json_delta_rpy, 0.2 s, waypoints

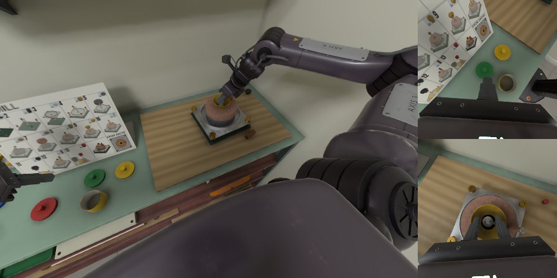R 554 -325 1028, 46 19 -87, 40 -92 1, 35. L 482 341 1017, 25 -43 -87, -87 -50 0, 0. Base. Head -27 54. Camera 120 -33 1438, 51 -27 -82, -46 -89 0

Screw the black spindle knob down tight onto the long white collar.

{"right": {"position": {"x": 1.0, "y": -1.7, "z": 19.5}, "rotation": {"roll": 0.2, "pitch": -0.2, "yaw": -1.0}}, "left": {"position": {"x": 0.0, "y": 0.1, "z": 0.0}}}
